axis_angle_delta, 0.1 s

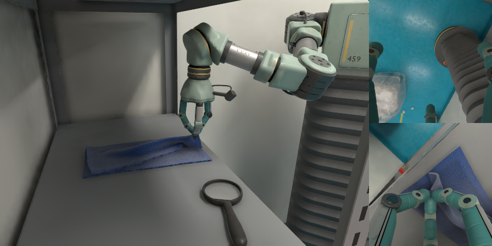R 475 -426 1008, 0 -5 -100, 89 -45 2, 0, tips 0 -10 145, 7 6 144, -4 2 142. L 418 143 1151, 0 0 -100, 0 -100 0, 142, tips 0 82 147, 71 -41 147, -71 -41 147. Camera 1093 -154 1275, -84 -42 -34, -44 90 0

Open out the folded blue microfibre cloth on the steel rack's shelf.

right position: -1.6 -1.8 -1.0; rotation: 1.00 0.08 0.00 3.1; gripper: 0.0; thumb: 0.0 0.6 -0.3; index: -0.6 -0.5 -0.4; middle: 0.3 -0.2 -0.2
left position: 0.0 0.0 0.0
